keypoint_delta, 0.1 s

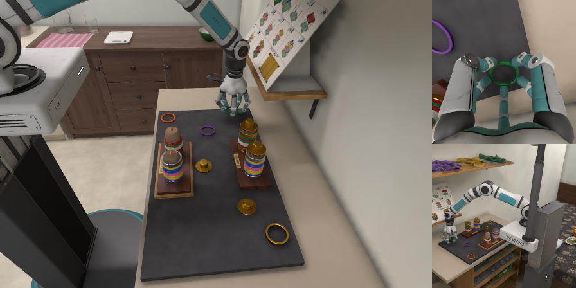R 82 582 861, 0 100 0, 95 0 31, 55, tips 0 -34 147, 34 -11 147, 21 29 147, -21 29 147, -34 -11 147. Base. Camera 1464, 2 67 74, 100 -3 0

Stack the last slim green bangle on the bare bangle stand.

R473472469514500505486500496t500503499i498501499m498497499r502497500l504502499 B500500500
